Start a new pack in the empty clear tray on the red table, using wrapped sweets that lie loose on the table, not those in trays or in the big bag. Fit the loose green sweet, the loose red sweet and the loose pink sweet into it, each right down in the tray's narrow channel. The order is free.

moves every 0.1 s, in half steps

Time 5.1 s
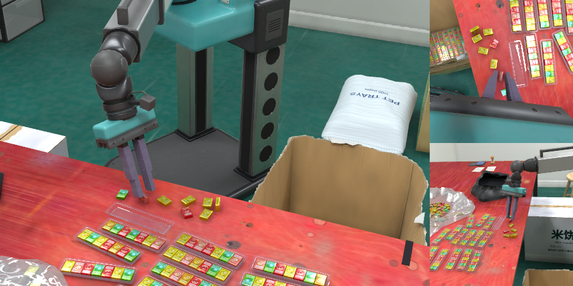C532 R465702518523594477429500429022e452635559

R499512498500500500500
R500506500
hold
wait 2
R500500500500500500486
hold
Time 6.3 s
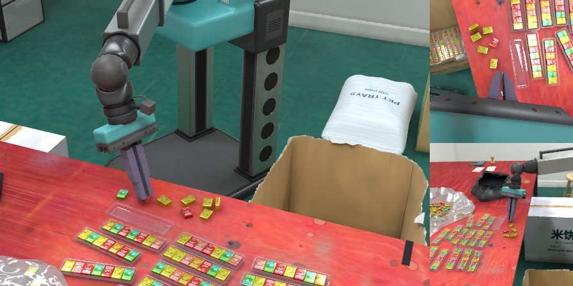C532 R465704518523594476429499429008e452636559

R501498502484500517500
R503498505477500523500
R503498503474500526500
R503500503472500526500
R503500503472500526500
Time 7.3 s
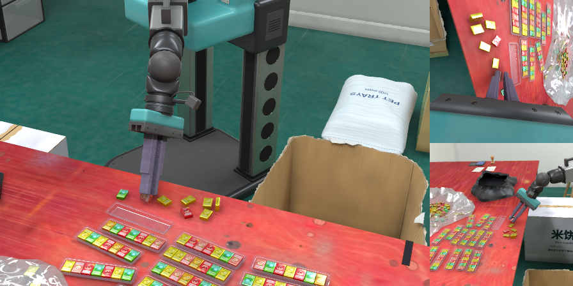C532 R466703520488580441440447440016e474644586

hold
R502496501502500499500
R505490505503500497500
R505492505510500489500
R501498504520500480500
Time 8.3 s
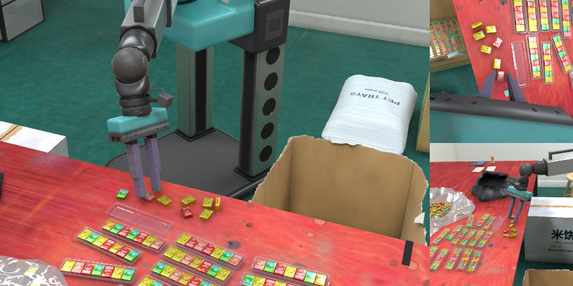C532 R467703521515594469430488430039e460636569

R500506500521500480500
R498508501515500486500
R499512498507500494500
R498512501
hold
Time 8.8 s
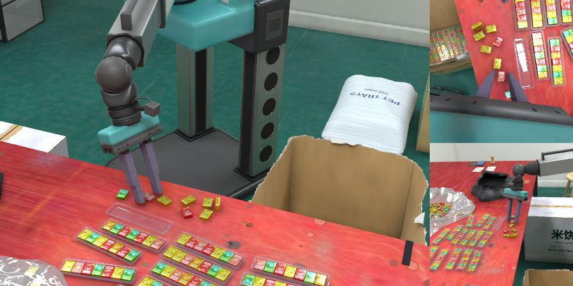C532 R467706521523594477429500429039e453638561

R500502500500500500500
R500500500
hold
R500498500500500500478
hold
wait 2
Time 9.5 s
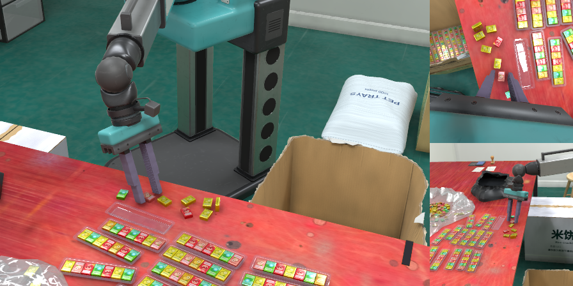C532 R467706521523594477429500429037e453638561

hold
hold
R500494500
R500482500500504500500
R498472499500512500500
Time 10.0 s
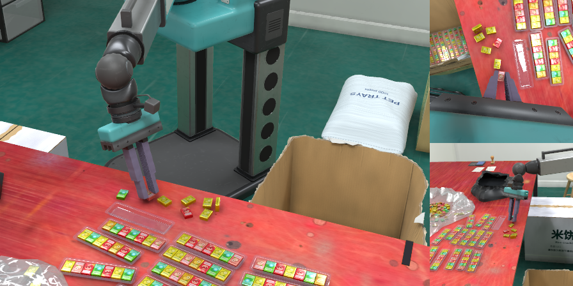C532 R467704521523594477428500430018e453636562

R498472499500524500500
R497476495500534500500
R494476491500538500500
R491480488500538500500
R488484485500538500500
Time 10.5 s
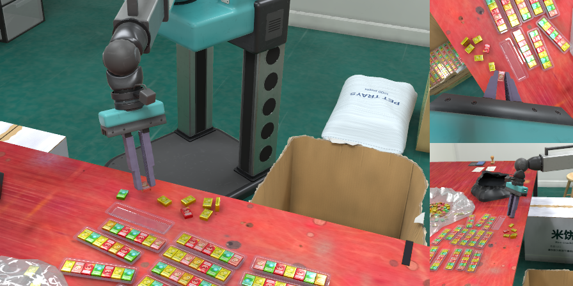C532 R465697519514594471409500458018e457631564

R485490483500538500500
R485494481500538500500
R484496479500538500500
R482498480500538500500
R482500480500538500500
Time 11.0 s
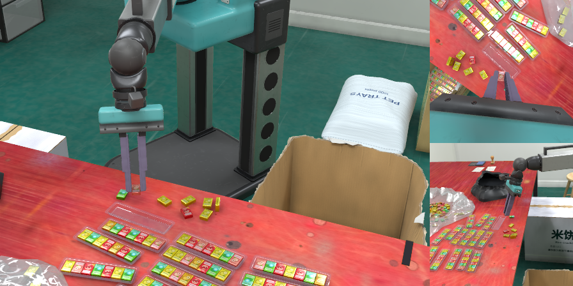C532 R460696513503595468400501492018e460629561

R482502480498538501500
R484502479499538502500
R484504479500538500500
R485508481500538500500
R485514483500538500500
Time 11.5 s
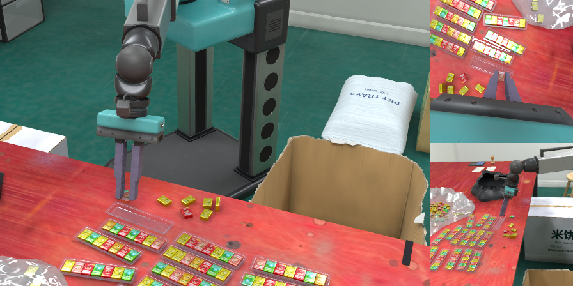C532 R456697508491594468404500528018e463630556

R488516487500536500500
R492516492500530500500
R495514495500522500500
R497512497
hold
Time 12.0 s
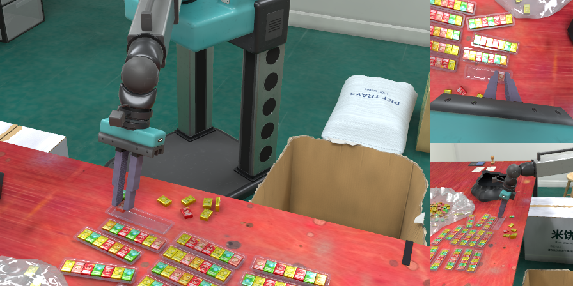C532 R454701506485594471412500547018e466634552

R500502500500500500500
hold
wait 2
R500508500
R502516501
R502518501
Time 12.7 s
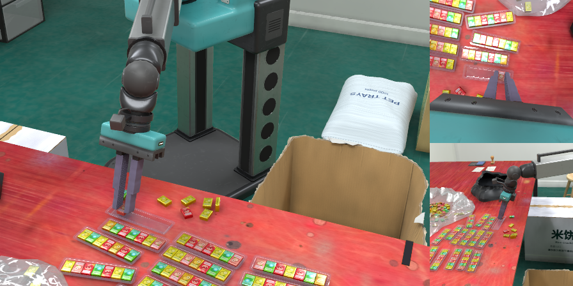C532 R454704506485594471412500547018e466636552

R500514500
R500514500
R500516500
hold
hold
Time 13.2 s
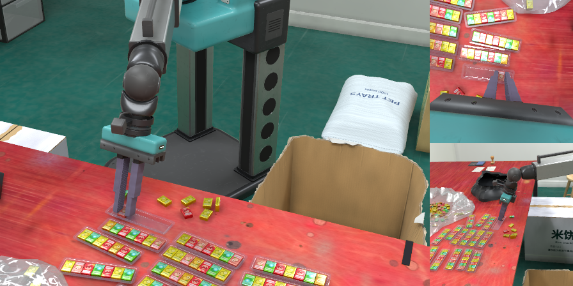C532 R454705506485594470412500547018e466638552

hold
R498504501
R498502501502500499506
R498500501
hold
R500500500
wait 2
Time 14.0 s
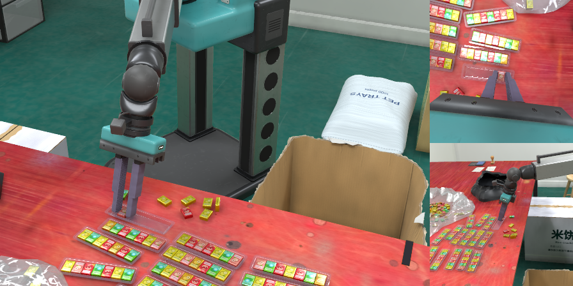C532 R454705506485595471412500547024e466638551

R500486500
R500470506500498500500
R496456530500486500500
R490456555500476500506
R486486570500472500500
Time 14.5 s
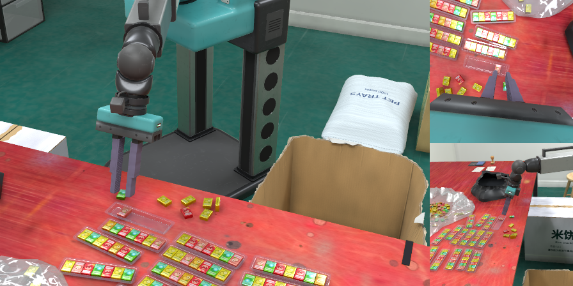C532 R453697515488595470407500536024e464631558

R486522570500472500500
R492540546500482500500
R497538519
R499528502500498500500
R500518500
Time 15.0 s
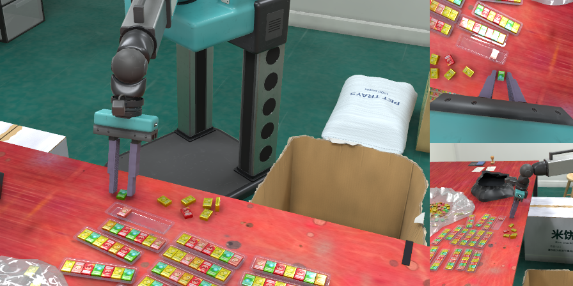C532 R452705523492594468403500525030e459637570

R500508500
hold
hold
R499500498500500500486
hold
R500500500
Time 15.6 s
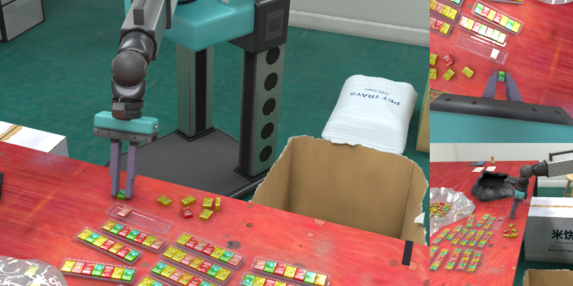C532 R452706523492594468403500525018e459638570

hold
R500490500
R500476500500502500500
R507460488500508500500
R517450464500516500500
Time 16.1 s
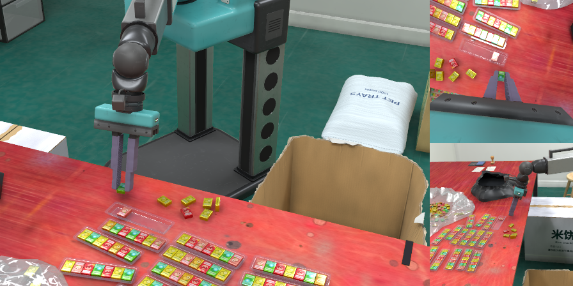C532 R453700521491594468404500529018e460634569

R531458438500520500500
R540482419500522500500
R541506421500522500500
R533526439500518500500
R519530464500512500500
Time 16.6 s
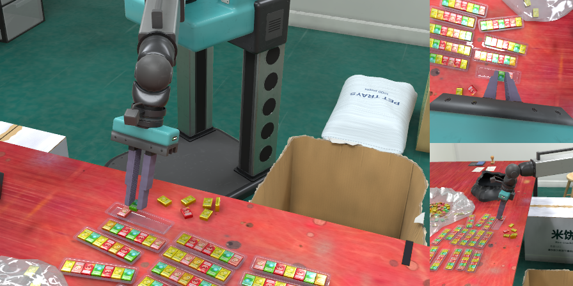C532 R462699503485595471411500546018e472631549

R508520483
R501510496
hold
hold
hold
R501508504
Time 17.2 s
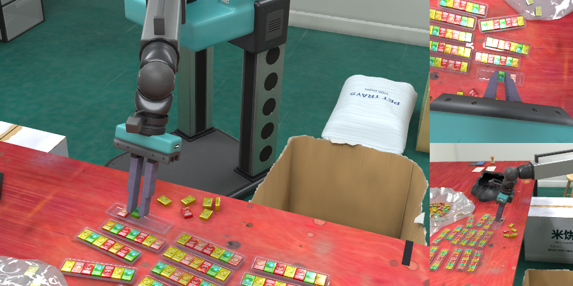C532 R462701501485595471412500547018e473634546

R502516506
R503518503498500501500
R500514500
R500512500
R501514502
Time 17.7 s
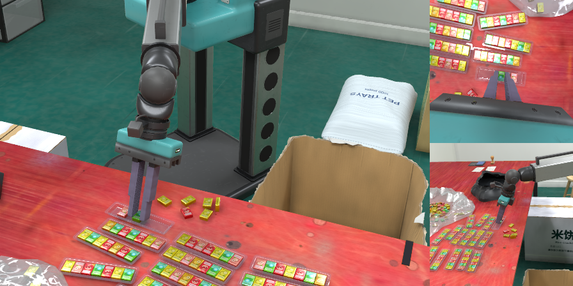C532 R463705502484594470412500547018e473637548

R501512502
hold
hold
R501504502
R501502502502498499507
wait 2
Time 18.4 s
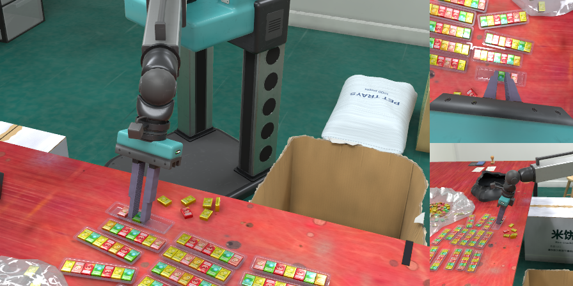C532 R463705502485594470411500546018e473638548

hold
hold
hold
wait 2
R500484500
R500468500500496500500
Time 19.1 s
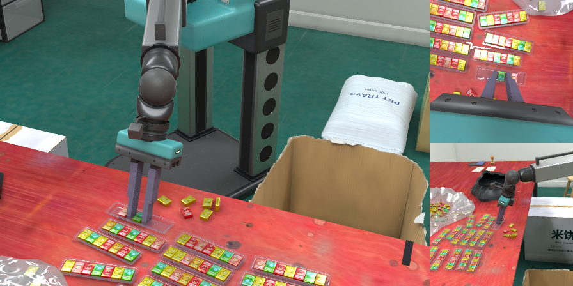C532 R463704502485594471411500546025e473637548

R506460500500484500500
R515462502500472500506
R528470505500464500500
R538480509500462500500
R544490509498462501500
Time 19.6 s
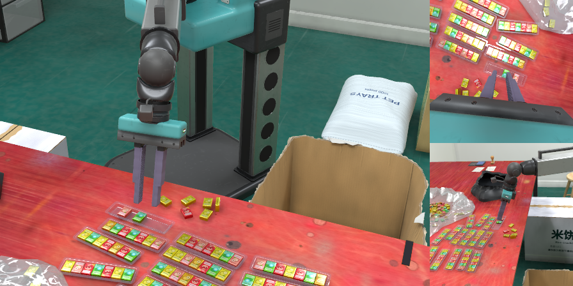C532 R467696503491594468403500526027e473629551

R546496510498462501500
R548500510500462500500
R548500510500462500500
R546504510499462498500
R544508511499462498500
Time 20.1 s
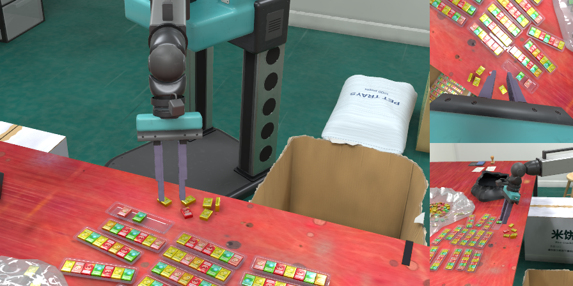C532 R481696506504594466401500487031e477630555

R537520507500464500500
R528530505500466500500
R516538504500476500500
R507538502500488500500
R502528499
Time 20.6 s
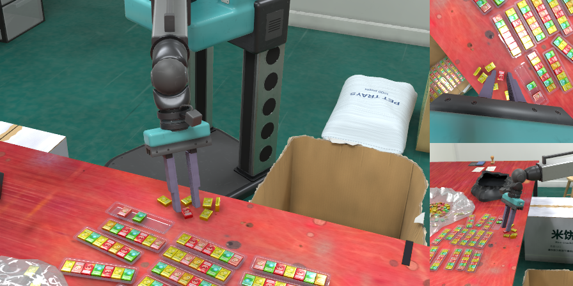C532 R488704507513594468407500462031e478636554

R500518500
hold
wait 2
R500500500500500500486
hold
hold
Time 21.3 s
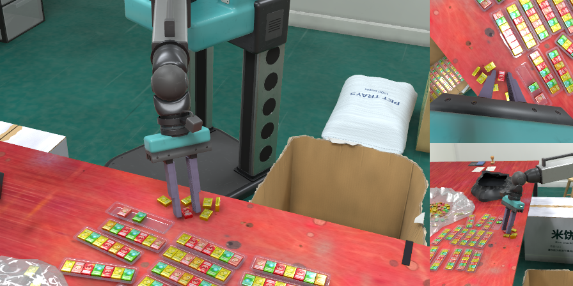C532 R488706507513594468408500462031e478639554

hold
hold
R498500501500500500497
hold
R500500500
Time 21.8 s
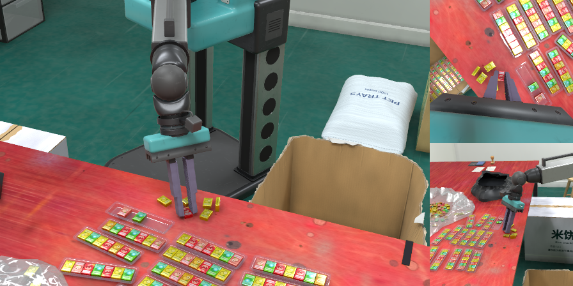C532 R487706507513594468408500462018e478639554

R500494500500500500496
R500480500500502500508
R498470499500510500500
R497468497500522500500
R492470494500530500500
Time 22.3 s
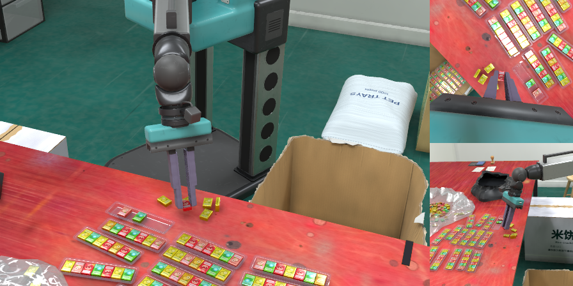C532 R487701507510594467405500470018e479634555

R485472492500534500500
R478480487500534500500
R473488483500534500500
R470494481500536500500
R468496480500536500500
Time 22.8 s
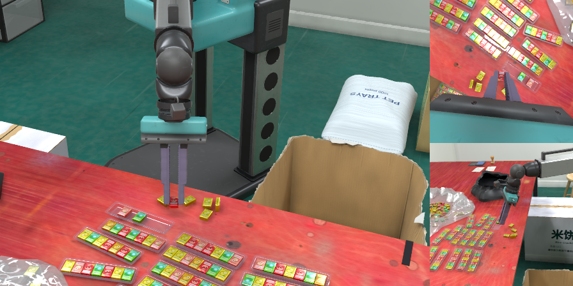C532 R480696503498594466400500505018e480630552

R468500480500536500500
R470502481500536500500
R471508483499534502500
R473514484499534502500
R477516485500532500500
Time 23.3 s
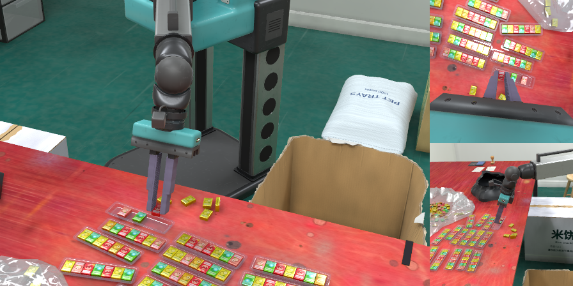C532 R473698499488594468406500535018e480631546

R485518490500526500500
R491516496500516500500
R496512499
R498508499500502500500
hold
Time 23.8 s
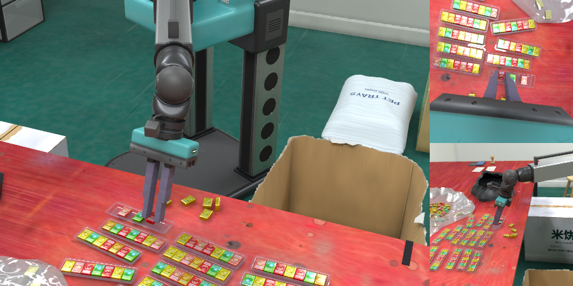C532 R470701497484594470412500547018e481635543

hold
hold
R503506503
R505514505
R503518505
R501516502
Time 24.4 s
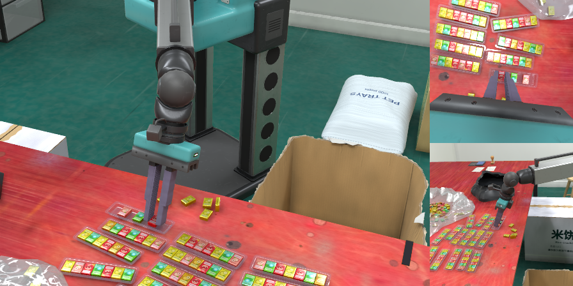C532 R471704498483594470412500547018e481637544

R500512500
R500514500
R500514500
hold
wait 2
R500504500502500499510
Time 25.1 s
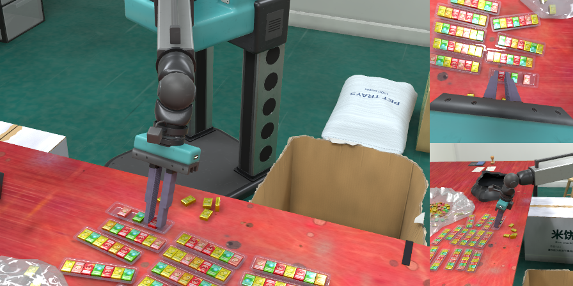C532 R471705498483594469412500547018e481638544

R500502500502500499507
R500500500
hold
hold
hold
hold
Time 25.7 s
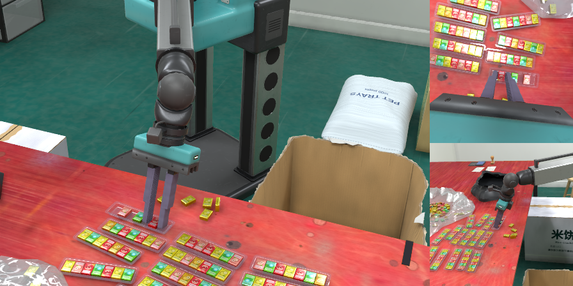C532 R471705498484594470412499547025e481638544

R498482501
R499462502
R500434515
R500414531500500500535
R500416554
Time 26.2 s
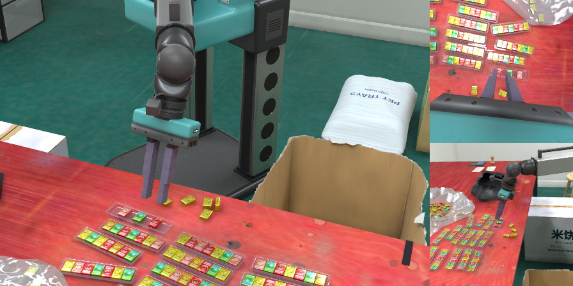C532 R471692501484594470412500547025e481627547

R499430565
R500450554
R499470535
R500488515
hold
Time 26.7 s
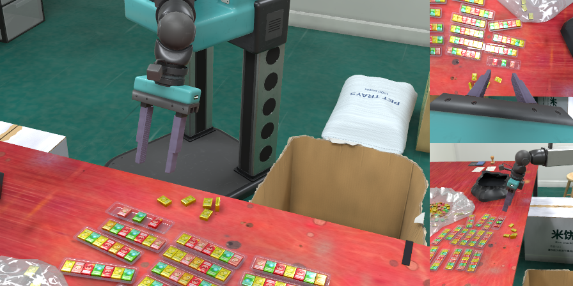C532 R471680513484594470412500547060e481616559

R500500500
hold
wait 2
R499510488500500500460
R498522476499500498460
R497540457499500498460
